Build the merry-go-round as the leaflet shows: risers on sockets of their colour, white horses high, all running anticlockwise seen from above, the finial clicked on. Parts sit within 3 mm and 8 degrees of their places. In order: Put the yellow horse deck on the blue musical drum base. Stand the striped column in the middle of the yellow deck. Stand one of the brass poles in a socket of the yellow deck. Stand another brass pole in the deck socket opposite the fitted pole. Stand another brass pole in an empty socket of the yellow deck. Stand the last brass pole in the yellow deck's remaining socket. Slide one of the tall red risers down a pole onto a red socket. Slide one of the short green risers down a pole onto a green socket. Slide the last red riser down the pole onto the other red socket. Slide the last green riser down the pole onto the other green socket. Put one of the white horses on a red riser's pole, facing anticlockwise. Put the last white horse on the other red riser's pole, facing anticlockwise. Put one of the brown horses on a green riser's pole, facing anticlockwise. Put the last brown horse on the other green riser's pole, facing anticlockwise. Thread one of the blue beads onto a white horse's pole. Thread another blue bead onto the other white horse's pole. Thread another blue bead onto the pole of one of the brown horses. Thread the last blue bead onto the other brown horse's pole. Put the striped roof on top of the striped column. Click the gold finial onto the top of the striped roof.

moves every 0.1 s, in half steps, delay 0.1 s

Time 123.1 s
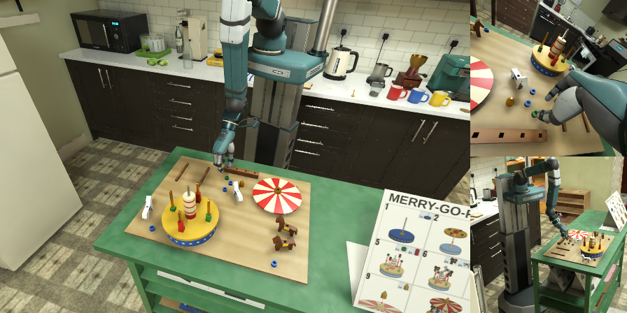C537 R497643423517598486433501426014t515526624i515568625m507543574e501505446

R499500502498502499500
hold
hold
R502524501
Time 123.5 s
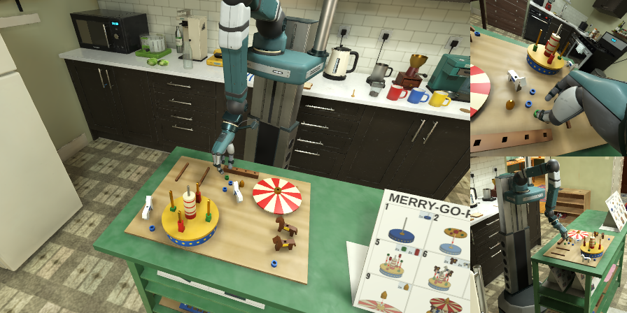C537 R497644423518597482429500430014t515526624i515568625m507543574e500507445

R502544501
R502548501
R500536500
R502520501
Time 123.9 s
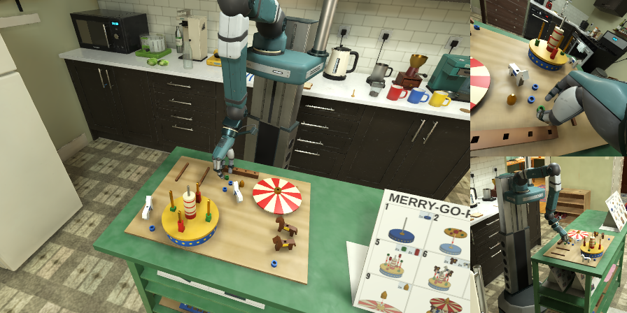C537 R497651423519597482429500429014t515526624i515568625m507543574e499514443

hold
hold
hold
Rt500505500i500496500
hold
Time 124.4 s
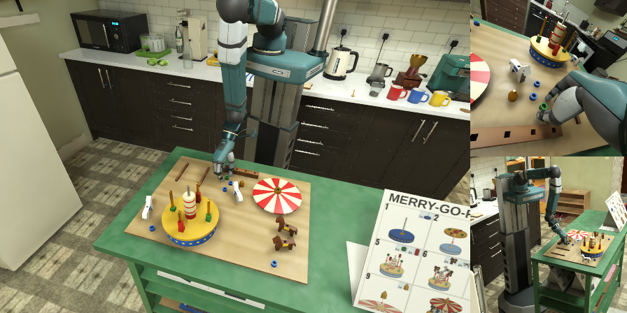C537 R497654423519597482429500429014t515526624i515567625m507543574e499517443

Rt500505500i500496500
Rt500504500i500496500
Rt500504500i500496500
Rt500504500i500496500
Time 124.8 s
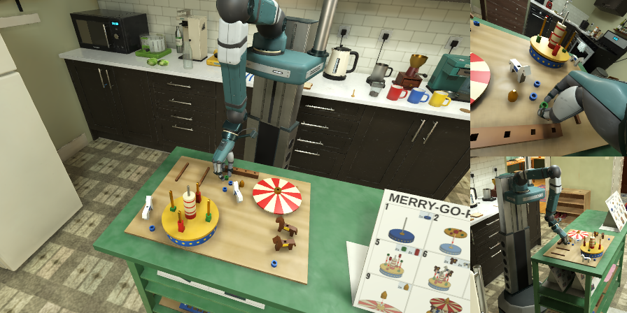C537 R497654423519597482429500429006t515532624i515562625m507543574e499516443

Rt500505500i500496500
Rt500502499i500498499
Rt501506498i501495498m500500498
Rt501509497i502491497m500500497
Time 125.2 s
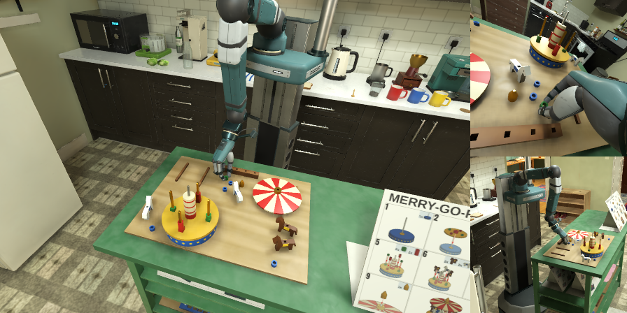C537 R497654423519597482429500429003t515534625i515561625m507543574e499516443

R497488498t501510497i502491497m500500497
R493464495i501490497m500500497
R486438485m500500497
R474422470500502500500m500500497
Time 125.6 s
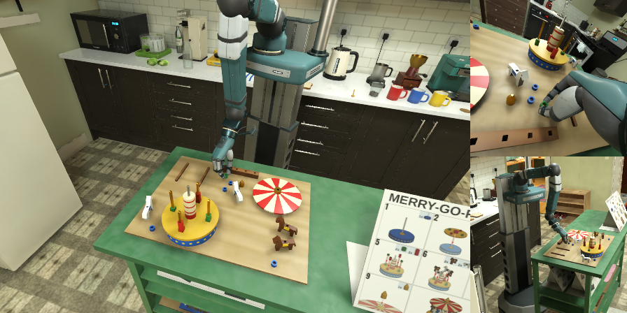C537 R497649422518597482429500429002t515535624i516560625m507544570e499513443

R465418456500504500500t501510497m500500497
R457422446500504500500
R453426438500504500500m500500497
R450428434
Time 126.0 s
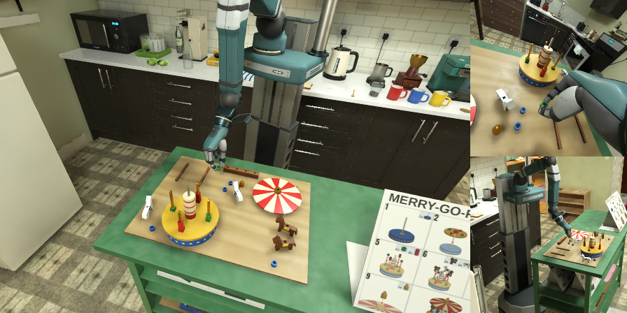C537 R488631411518597481427500431002t515535624i516560625m507544567e501493452

R449430436500504500500m500500497
R448432435
R446436434500504500500
R444438433m500501498
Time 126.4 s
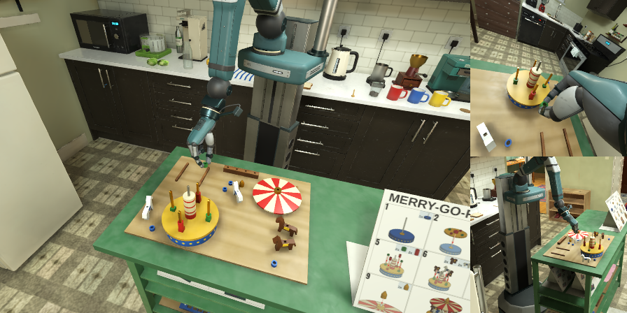C537 R479619399518597481426500433002t515535624i516560625m507544564e502486456

R443444432500502500500
R439448429500502500500
R437460425500504500500
R434472423
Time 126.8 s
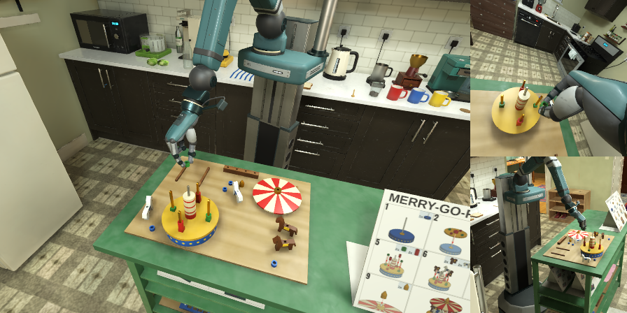C537 R465607383517597481424501435003t515535624i516560625m507545562e501485458

R441498430
R454532447499502502500
R472544466
R487528487
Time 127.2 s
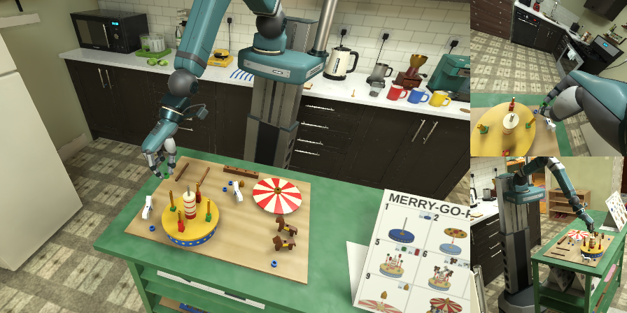C537 R456609372517597481423501436003t515535624i516560625m507545562e498492455

hold
hold
hold
hold
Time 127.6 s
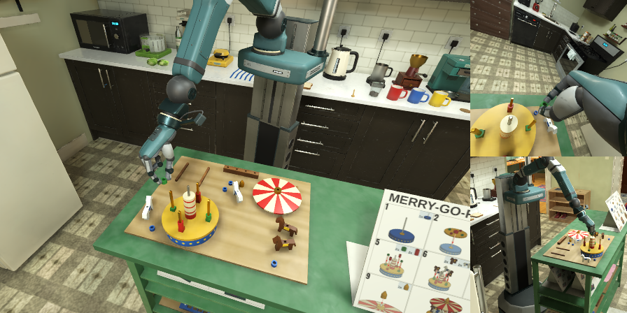C537 R455611371517597480423500436003t515535624i516560625m507545562e497496453

R508526510
R515550520
R515550520
R509534511
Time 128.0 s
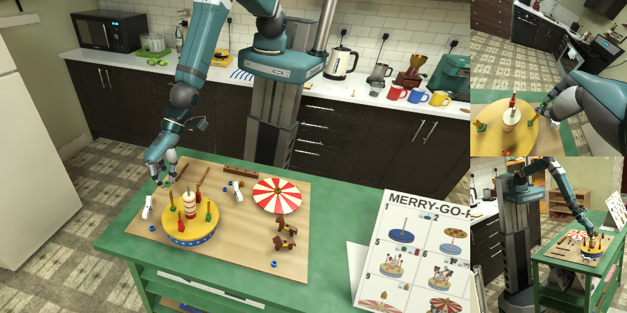C537 R457618374517597480423500436003t515535624i516560625m507545562e496498452

R502520504
R499514502
R497512501
R498512499
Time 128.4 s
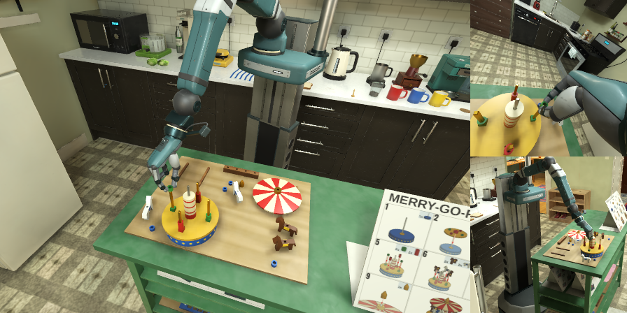C537 R458622374517597480423500436003t515535624i516560625m507545562e495501451

R500512500
R500510500
R500506500
hold
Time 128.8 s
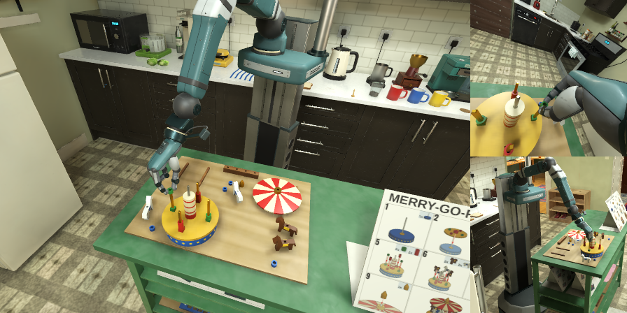C537 R458624374517597480423500436003t515535624i516560625m507545562e495502450

hold
R500510500
R501522498
R499538497
R499548497
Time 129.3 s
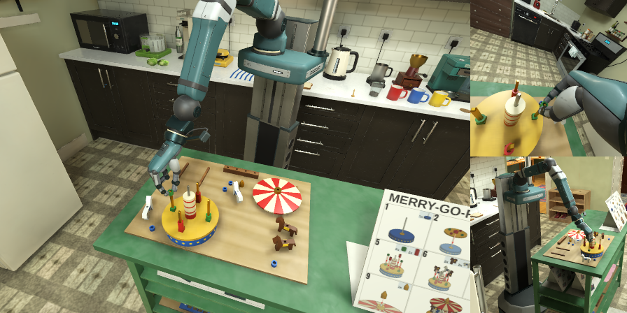C537 R458626374517597480423500436003t515535624i516560625m507545562e495504449

R500554500
R500550500
R499538502
R499526502
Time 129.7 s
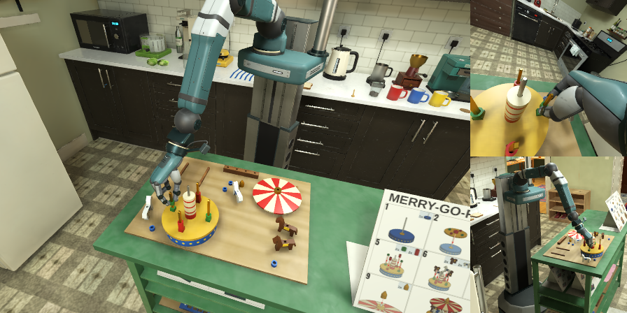C537 R458636374517597480424500436003t515535624i516560625m507545562e493513447

R500514500
hold
R500500500
hold
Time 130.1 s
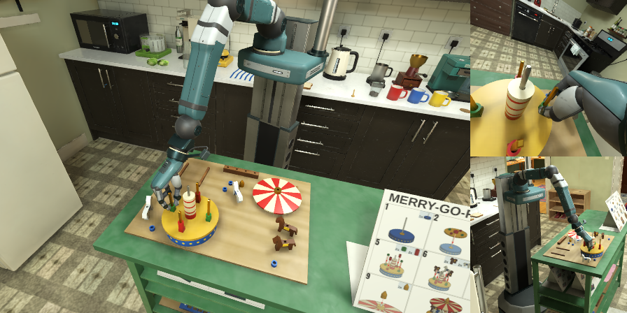C537 R458640374517597480423500436003t515535624i516560625m507545562e493516446

hold
hold
R500498500500500500500t501505499i501495499
Rt500499500i500499500
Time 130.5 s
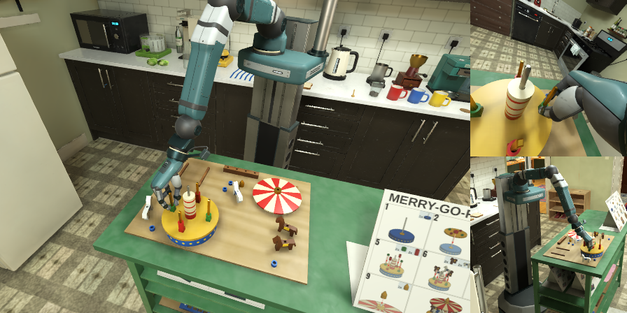C537 R458640374517597480423500436003t515535624i516560625m507545562e493516446

R500496500t500498500i500502500
R500490500t500496500i500504500
R500472500t500489500i500511500m500500502
R502450501t500489500i500511500m500499507
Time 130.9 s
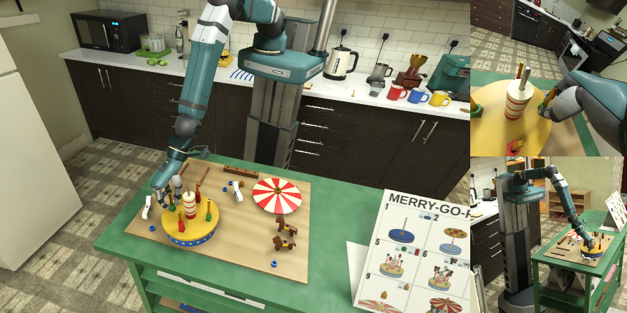C537 R458639374517597480423500436006t515532624i516562625m507545562e493515446

R502420501t500492500i500507500m499500507
R502402504499504497500m499500506
R513408516501520481500m500500505
R525426531502538465500m500500502
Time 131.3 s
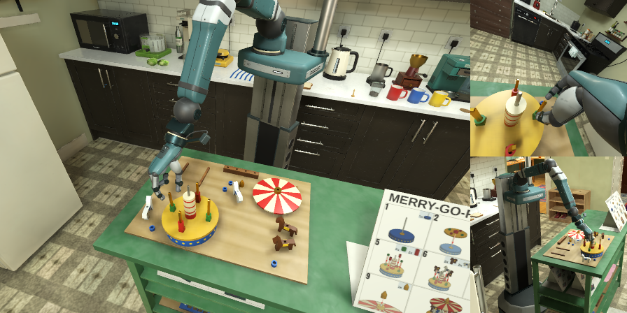C537 R458625374517596480423500436021t515522624i516572625m506544569e495503450

R533448540502552455500m500500502
R535466544503560453500m500500502
R542482548506564453500
R547490552507566454500
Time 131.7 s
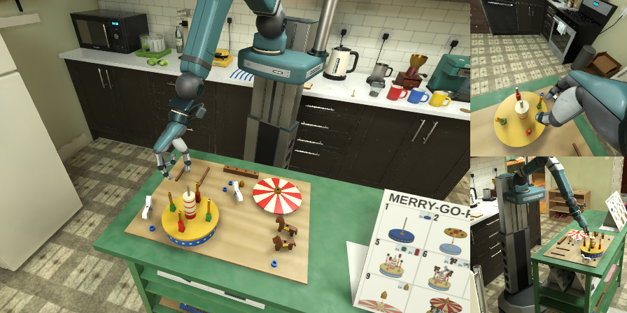C537 R464612381535589471410524464021t515522624i516572625m506544573e499490456

R555500557509566458500
R561510563510568461500
R568522571513568463500
R574534575515566467500
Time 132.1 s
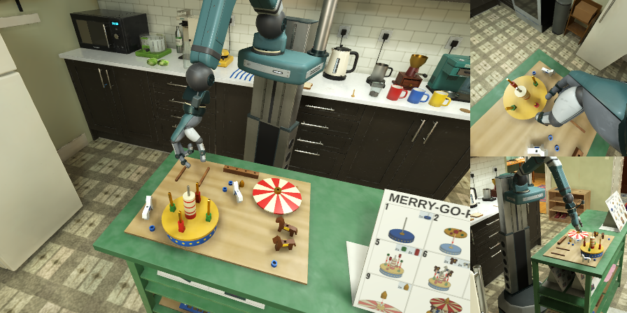C537 R476611392543579456415552509021t515522624i516572625m506544574e503483459

R577540575518562471500
R577546572519560476500
R576556562522560479500
R572570547525560481500
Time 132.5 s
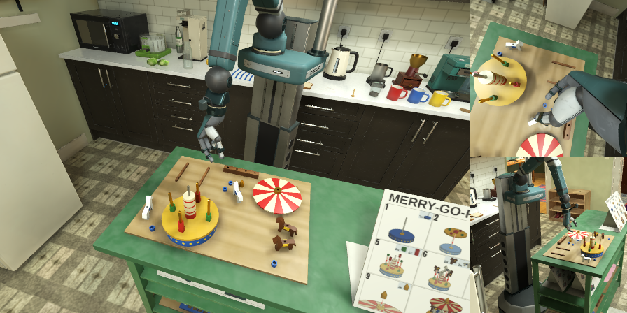C537 R490619407537576446440564548021t515522624i516572625m506544574e507481458

R556580517523554487500
R539578493520544492500
R520552489512524496500
hold
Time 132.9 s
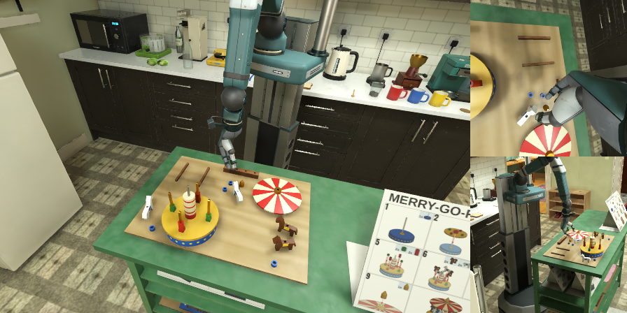C537 R502634412524581446470558575021t515522624i516572625m506544574e512492448

hold
R499498502500500500500
hold
R501504496
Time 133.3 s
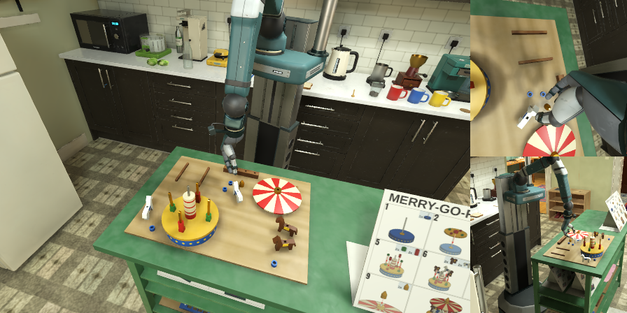C537 R503637411522582447473557578021t515522624i516572625m506544574e512494447

R506520485500496500500
R511538474500492500500
R512542472500492500500
R510534478500494500500
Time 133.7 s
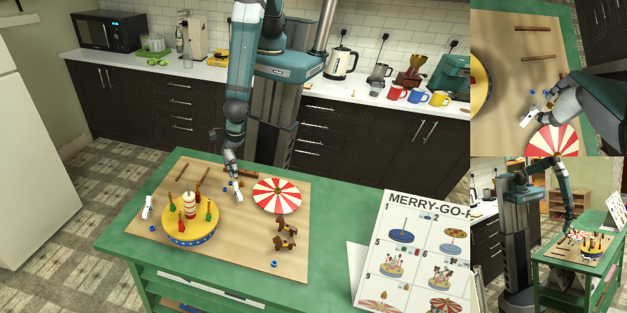C537 R504640408524582448471557577021t515522624i516572625m506544574e513498444

R507518490
hold
hold
hold
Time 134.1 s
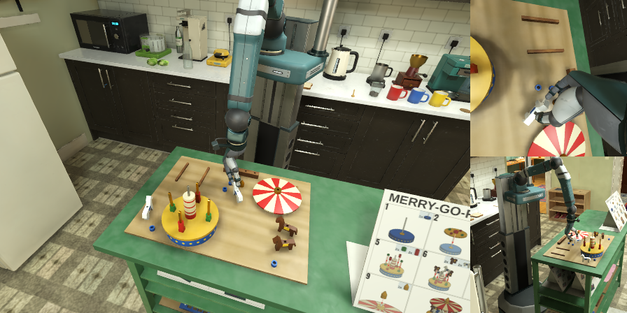C537 R505645405525582449469557576021t515522624i516572625m506544574e513503442

Rt500505500i499495500
hold
Rt500505500i500495500
Rt500505500i500495500
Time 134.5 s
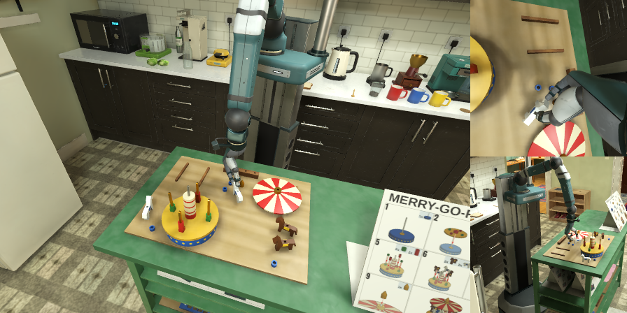C537 R505645405525582449469557576017t515525624i515569625m506544574e513503442

Rt500504500i500495500
Rt500504500i500495500
Rt500504500i501494500
Rt500502500i500499500
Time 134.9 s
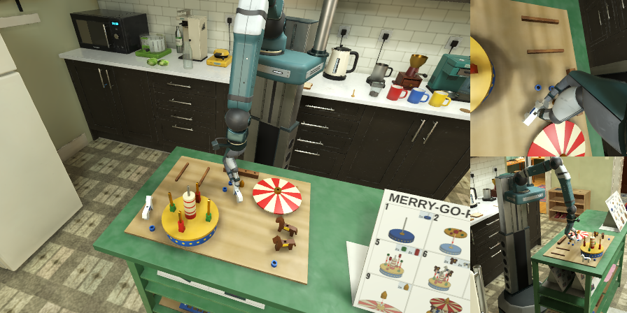C537 R505645405525582449469557576009t515530625i515563626m506544574e513503442

Rt500504498i501495498
Rt501509497i502490497m500500497
Rt501513496i502487496
Rm500500497
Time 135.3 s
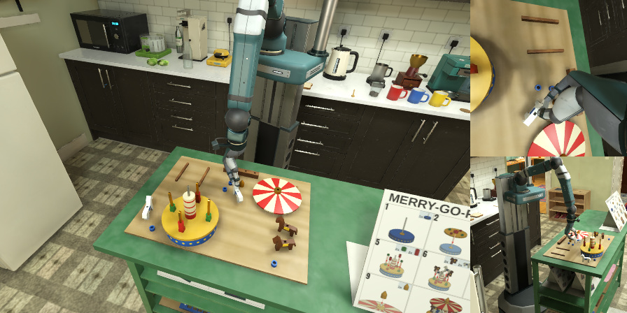C537 R505645405525582449469557576008t515530624i516561625m506544573e513503442

Rt501513496m500500497
Rm500500497
Rm500500497
R498496499
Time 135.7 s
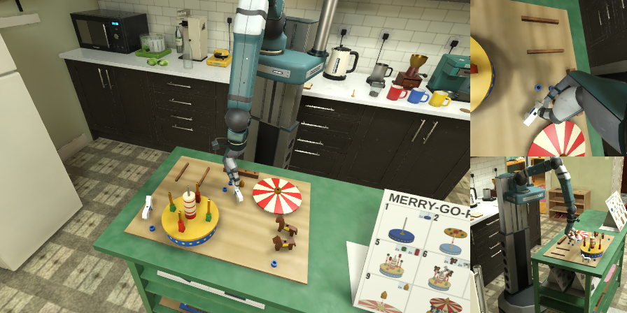C537 R505645405525582449469557576007t515531624i516561625m507544569e513503442

R494478498498492499500i502488496m500500497
R491454496498482499500
R481434489498474499500
R473422479498468499500m500500497
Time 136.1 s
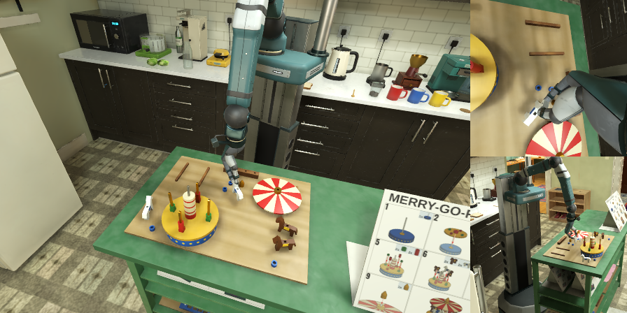C537 R505641405528582450465557574007t515531624i516561625m507544566e513499444

R464418471498464499500
R462418464496462499500
R458422462496462499500
R457426463497462501500
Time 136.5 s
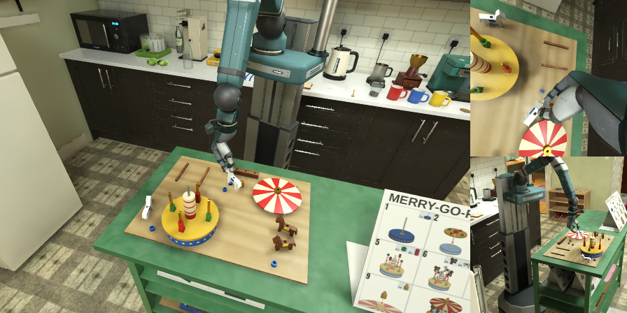C537 R498624400540581457449559562007t515531624i516561625m507544563e511489450

R452436467498462499500
R448444469497462501500
R445456474497464501500
R441464476497464501500
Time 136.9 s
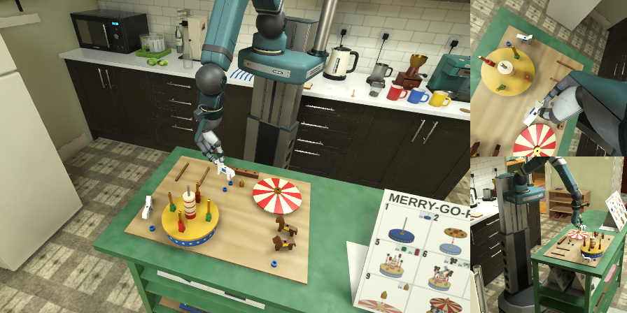C537 R489611394550580468434560545007t515531624i516561625m507544563e508485455

R436476480497462501500
R434488484497464501500
R440518488499474502500
R453542494499484502500
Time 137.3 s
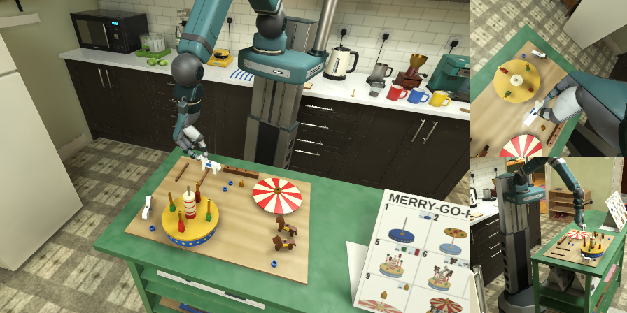C537 R477605390557580480424560526007t515531624i516561625m507544563e502488455

R472538498
R488516499499498502500
Rt502512497m500501499
hold
